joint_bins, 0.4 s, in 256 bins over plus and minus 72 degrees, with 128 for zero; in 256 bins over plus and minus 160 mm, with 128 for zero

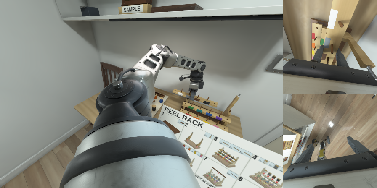R joints 103 71 -96 114 -84 94 -137, 386 -314 264, 0 0 -100, 0 -100 0, 110. L joints 100 65 -122 60 115 -67 123, 489 519 158, 13 -13 -98, 71 71 0, 39. Torso joints 473. Base. Head 80 37. Camera 55 86 560, 14 79 -60, 98 -17 0

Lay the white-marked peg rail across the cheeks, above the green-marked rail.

128 128 128 128 128 128 128 255 116 104 135 100 136 124 125 67 128 128 128 128 128 128
